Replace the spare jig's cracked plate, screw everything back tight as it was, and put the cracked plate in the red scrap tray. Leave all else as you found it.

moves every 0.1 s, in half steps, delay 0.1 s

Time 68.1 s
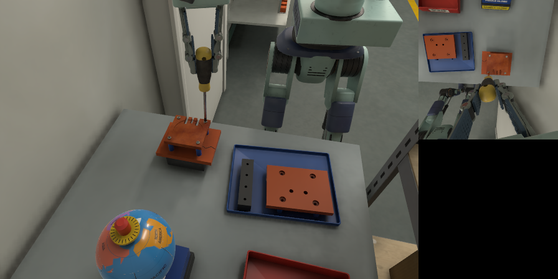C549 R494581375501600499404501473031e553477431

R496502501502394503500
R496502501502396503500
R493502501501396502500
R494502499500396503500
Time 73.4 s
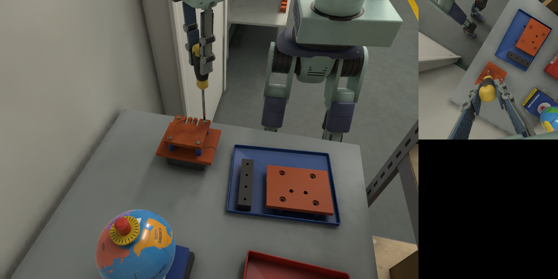C549 R492579375500600500556500417031e567480410

R504504502
R503508500
R500512500500494500500
R500510500500456500500
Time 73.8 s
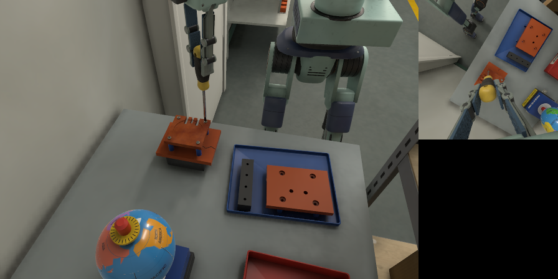C549 R492581375500600500558500418031e567480410

R502504499500416500500
R500504497500398500500
R500504497503394500500
R502504499503396500500
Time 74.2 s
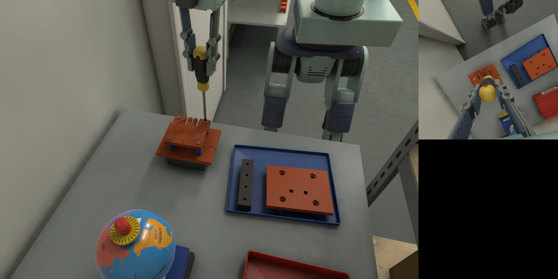C549 R493581374500600500597500475031e565479414

R500504500500396500500
R500504500500396500500
R500504500500394500500
R502504499501394502500
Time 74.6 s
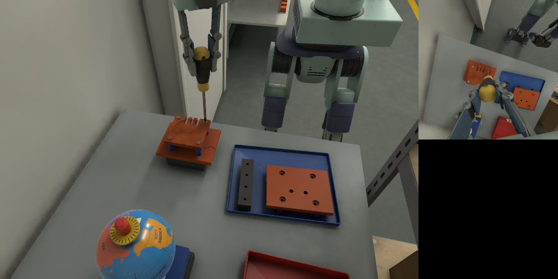C549 R493581374500600500586500551031e562478418

R501504502501396502500
R501504502501394502500
R498504501500396500500
R500504500501394502500
